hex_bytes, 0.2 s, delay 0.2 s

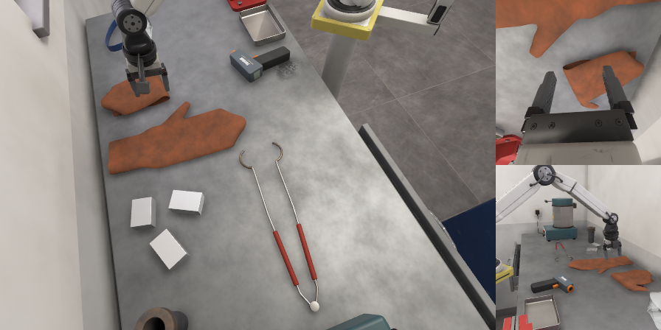R -275 503 480, -14 99 -6, -93 -15 -34, 62. Camera 753, -6 89 45, 100 7 0

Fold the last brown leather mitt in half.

95460F7C68607F0848158
